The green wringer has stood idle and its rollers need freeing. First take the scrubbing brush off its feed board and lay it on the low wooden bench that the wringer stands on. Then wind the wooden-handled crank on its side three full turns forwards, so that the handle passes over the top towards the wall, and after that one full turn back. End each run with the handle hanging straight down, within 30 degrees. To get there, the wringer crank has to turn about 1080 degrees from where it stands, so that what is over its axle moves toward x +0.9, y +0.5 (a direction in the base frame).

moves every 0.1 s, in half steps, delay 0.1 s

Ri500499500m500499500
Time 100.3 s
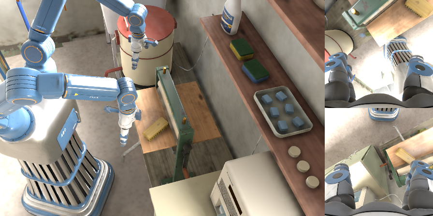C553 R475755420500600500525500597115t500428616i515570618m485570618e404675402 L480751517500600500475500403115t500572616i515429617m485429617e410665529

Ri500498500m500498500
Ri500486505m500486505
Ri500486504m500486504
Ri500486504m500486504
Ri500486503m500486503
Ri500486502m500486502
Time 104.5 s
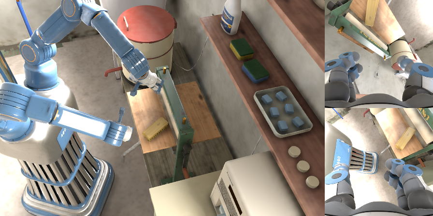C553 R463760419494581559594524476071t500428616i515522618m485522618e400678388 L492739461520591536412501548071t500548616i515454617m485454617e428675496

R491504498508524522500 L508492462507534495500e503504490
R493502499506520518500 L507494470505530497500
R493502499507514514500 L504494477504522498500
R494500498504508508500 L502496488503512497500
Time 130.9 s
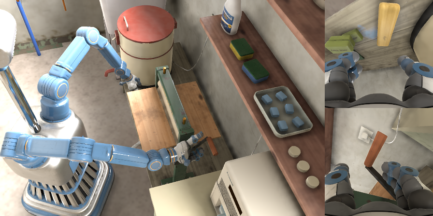C553 R548810426595503531510591461065t500428616i510514613m487518617e427774403 L471894584547588498505500600073t500549616i515453618m484453617e408779579

R437584481501498493500m499502500
R440586481501498493500
R442586482501498493500
R442586482502498494500
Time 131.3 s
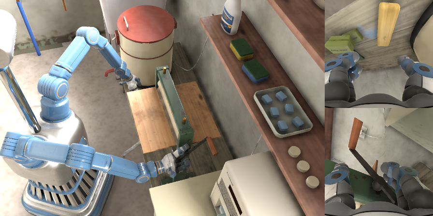C553 R535829422595498532515591462066t500428616i510513613m485520617e427778397 L471894584547588498505500600073t500549616i515453618m484453617e408779579

R443588484502498494500
R448590485502498491500e506564487
R457594490502500491500e508576496
R470594496501500493500
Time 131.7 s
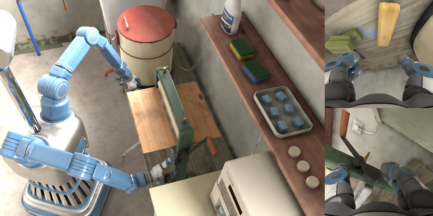C553 R522851418594491533521591463066t500428616i510513613m485521617e428793392 L471894584547588498505500600073t500549616i515453618m484453617e408779579

R494584500501500496500
R519572508501500496500
R544552516
R559534520500502500500
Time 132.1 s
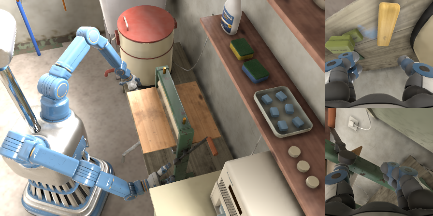C553 R521866418594487533525590464066t500428616i510513613m485521617e428808394 L471894584547588498505500600073t500549616i515453618m484453617e408779579

R553508518502504501500
R538490514
R520486507
hold
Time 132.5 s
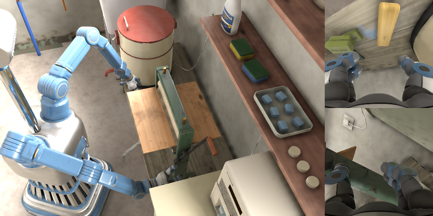C553 R532870422594487531524590464066t500428616i510513613m485521617e428820402 L471894584547588498505500600073t500549616i515453618m484453617e408779579

hold
hold
hold
R502484501
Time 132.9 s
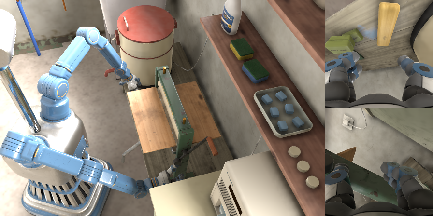C553 R533869422594487531524590464066t500428616i510513613m485521617e428820402 L471894584547588498505500600073t500549616i515453618m484453617e408779579

R499468502
R478450495502500501500
R456428487e505394465
R453400484503500500500
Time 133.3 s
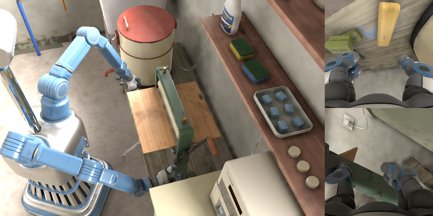C553 R531866422594489531523590464059t500435619i510513613m485521617e429812399 L471894584547588498505500600073t500549616i515453618m484453617e408779579

R465386489502500504500
R487388497502500507500
R512396505502500510500
R539408512501500511500
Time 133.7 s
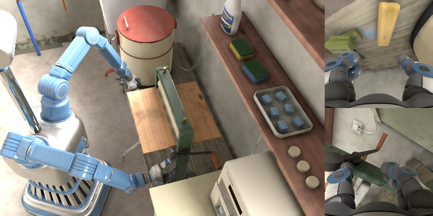C553 R524843420595493531519591464057t500438620i510513613m485521617e427782393 L471894584547588498505500600073t500549616i515453618m484453617e408779579

R557420516500502513500
R563448519500504513500
R553478518498504514500
R520502507498502512500
